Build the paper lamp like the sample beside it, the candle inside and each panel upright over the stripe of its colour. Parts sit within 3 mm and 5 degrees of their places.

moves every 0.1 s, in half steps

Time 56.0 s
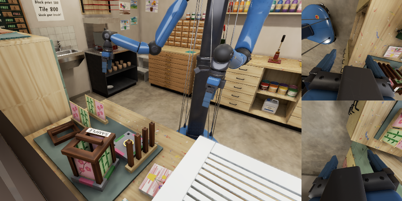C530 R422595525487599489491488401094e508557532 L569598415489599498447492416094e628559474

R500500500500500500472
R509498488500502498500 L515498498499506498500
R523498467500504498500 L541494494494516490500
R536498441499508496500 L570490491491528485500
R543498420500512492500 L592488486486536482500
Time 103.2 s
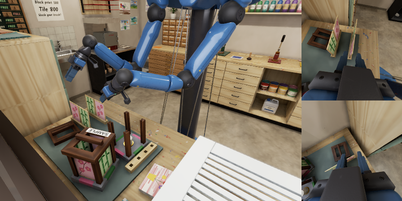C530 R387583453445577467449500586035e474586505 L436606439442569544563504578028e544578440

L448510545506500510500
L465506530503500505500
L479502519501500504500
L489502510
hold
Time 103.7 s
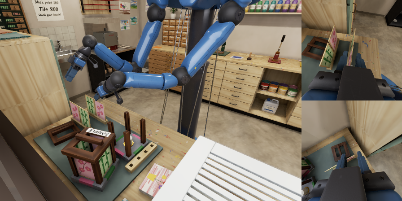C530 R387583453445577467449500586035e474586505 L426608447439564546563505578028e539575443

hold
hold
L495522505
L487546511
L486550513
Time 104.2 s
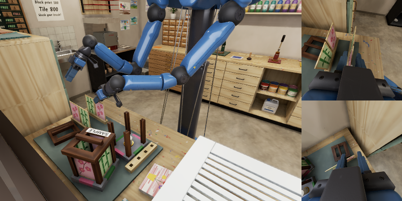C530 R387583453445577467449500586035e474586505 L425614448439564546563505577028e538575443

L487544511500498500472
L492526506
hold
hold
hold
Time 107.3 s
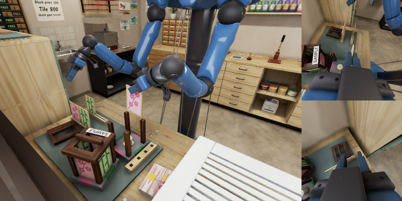C530 R387583453445577467449500586035e474586505 L479575401436559550561500579006e562582423

L500508502500502500500
L497514503
L500514502
L502512499500500502500
L503512497
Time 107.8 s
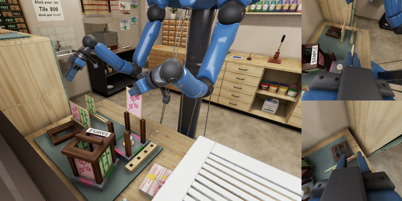C530 R387583453445577467449500586035e474586505 L479578401436559550562501578006e563583424

L502512499500500500500
L497510505496500493500
L489506510491500487500
L490502508
hold
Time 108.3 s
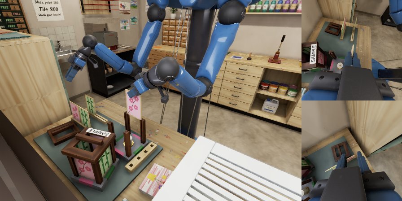C530 R387583453445577467449500586035e474586505 L478580402440564548562500578006e561582425

hold
hold
hold
hold
L500522500
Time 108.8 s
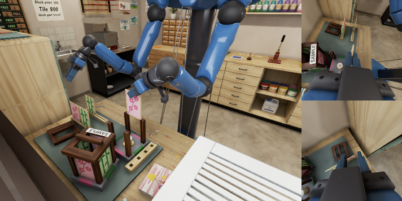C530 R387583453445577467449500586035e474586505 L478580402440564548562500578006e561582425

L500544500
L500556500
L502562500
L502564500
L500564500
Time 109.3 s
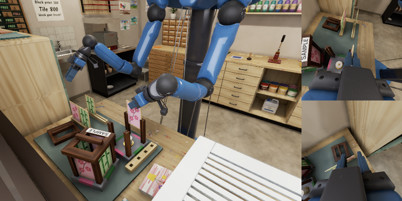C530 R387583453445577467449500586035e474586505 L478596402440564548562500578006e565586429

L500564500
L500562500
L500552500
L502540500498500500522
L502522500
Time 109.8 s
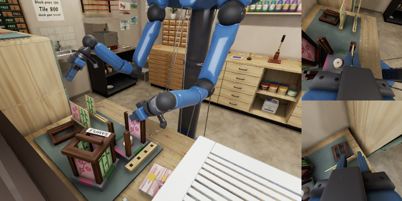C530 R387583453445577467449500586035e474586505 L478612402440564548562501578006e568587431

hold
hold
hold
hold
R502500499500502500493 L500494500
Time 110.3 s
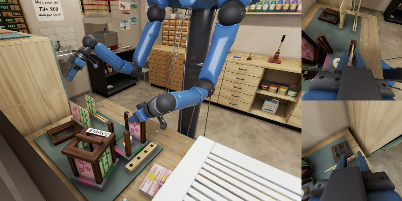C530 R387583453445577467449500586035e474586505 L478613402440564547562501578028e568588431

R508508492500514500500 L507474496
R514516485500528500500 L516450487500498500500
R520522478498542500500 L523430475500492500500
R523524475498554500500 L526420461500484498500
R528530470498560500500 L528422437499468496500
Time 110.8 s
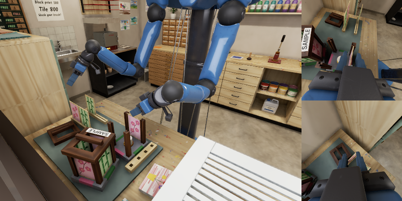C530 R391588448438577485478501598028e479587500 L483598397437565543557501582028e568587429

R534534465498560500500 L528432412498452493500
R539540458498560501500 L528444398498444493500
R547546452498560501500 L529452392498442491500
R551550447496560501500 L532458389498442491500
R551550445496556501500 L533458385498440491500
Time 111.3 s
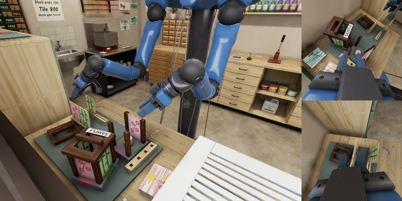C530 R403600436439576521536503593028e482582486 L491582369429570506508500600028e570584421

R542542455498546500500 L533458387500440492500
R533532467498534500500 L532458389502442492500
R522522477498522500500 L531458394502446492500
R514514485498514500500 L530458405502452492500
R508506492498508500500 L524466430501466496500
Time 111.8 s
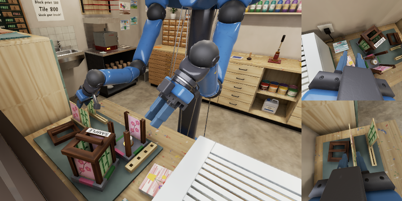C530 R411608427447576537562505579028e481574474 L500571338441576472456499590028e566576409

L516478452500480498500
L508488477
L501494494
hold
hold
hold
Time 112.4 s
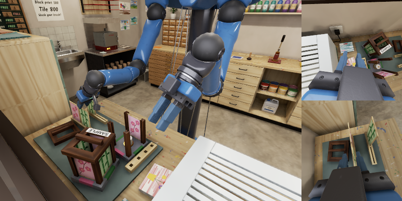C530 R412608427448576537563505578028e481574474 L502567332444576467449499586028e565572406

hold
R494524507
R486546513
R484550515
R487544511500500502472
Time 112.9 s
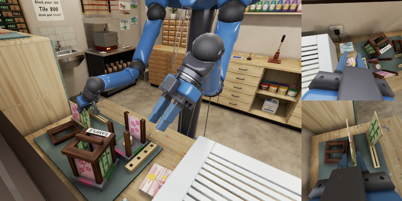C530 R409618429447576538563505578028e480575475 L502567332444576467449499586028e565573406

R492526506
hold
R502498500
hold
hold
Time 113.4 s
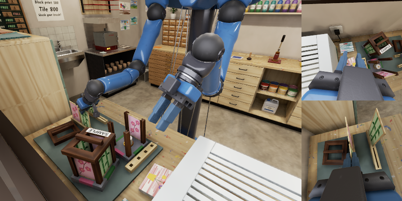C530 R408620429447576537563505578006e480575476 L502567332444576467449499586028e565573406

R500496502
R500478502
R500458500500498500500
R508442494500492500500
R520434486500484500500
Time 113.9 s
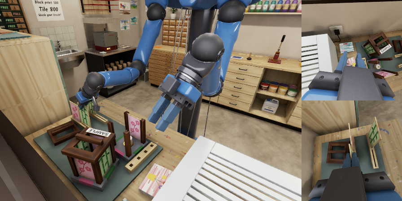C530 R409610428445576535559506581006e481576476 L502568332444576467449499586028e565573406

R540430473502472500500
R560430459504462501500
R572434452504454501500
R577438447501452502500
R580446446501450502500
